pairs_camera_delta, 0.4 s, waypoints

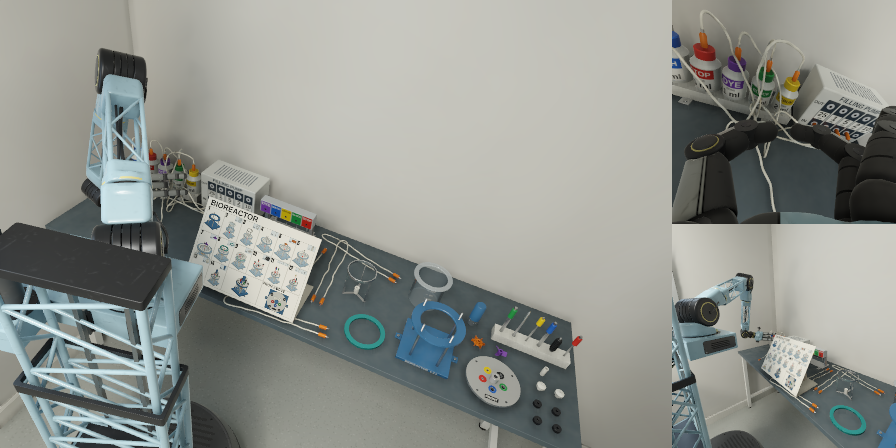R -680 -161 1700, 35 -19 92, 94 8 -34, 15, tips 0 -20 158, 30 123 159, 0 18 160, -30 124 158. Base. Camera 2015, 17 -76 -62

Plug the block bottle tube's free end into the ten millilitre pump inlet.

position x=+4 y=+87 z=-47 rotation rx=-29.6 ry=-11.1 rz=-5.5 grip=-1 thumb thumb_x=+0 thumb_y=+0 thumb_z=+0 index index_x=+0 index_y=+2 index_z=-2 middle middle_x=+0 middle_y=+0 middle_z=+0 ring ring_x=+0 ring_y=+2 ring_z=-2 | base forward=+0 left=+0 turn_left=+0.0
